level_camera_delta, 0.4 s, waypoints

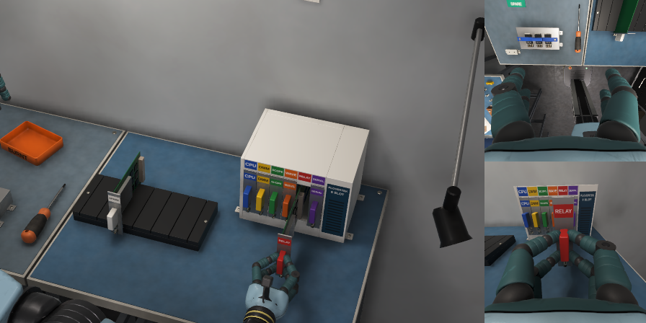R 104 1225 1076, 31 -2 95, 95 1 -31, 5, tips 18 -12 129, 19 9 130, -19 10 130, -19 -12 130. L -516 929 1251, 0 100 0, 95 0 -30, 112, tips 19 66 131, 19 -66 131, -19 -66 131, -19 66 131. Base. Camera 2197, 1 66 75, 100 -2 0

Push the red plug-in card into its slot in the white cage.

R523500575500500500495t500536474i500453445m500453447r500549448 L500500500500500500500 B500500500
